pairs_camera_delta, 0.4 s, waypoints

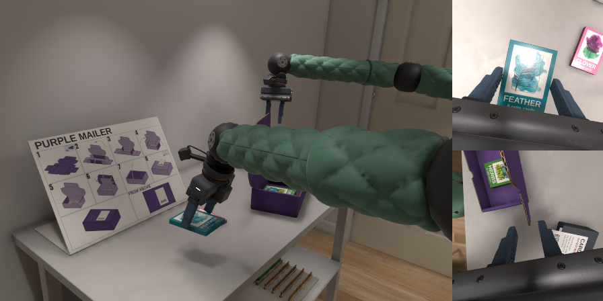R 179 -115 1319, -9 99 5, -94 -10 32, 34. L -66 153 832, -35 81 48, 55 -23 80, 77. Base. Camera 1347, 4 -95 -31

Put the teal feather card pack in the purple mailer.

R: position x=+0 y=+0 z=+0 | L: position x=+108 y=-27 z=+93 rotation rx=+0.1 ry=-2.4 rz=-1.3 grip=-2 | base forward=+0 left=+0 turn_left=+0.0
